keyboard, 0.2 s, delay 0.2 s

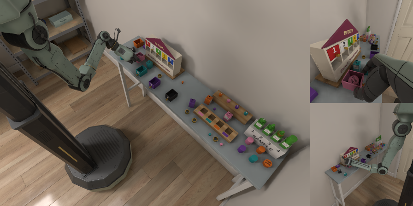R -156 948 1017, 42 83 37, 66 0 -75, 26, tips 19 25 148, 20 88 150, 8 53 79, -14 49 71. Base. Camera 1008, -2 83 55, 100 2 0

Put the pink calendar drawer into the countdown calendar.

> d9 r19 x14
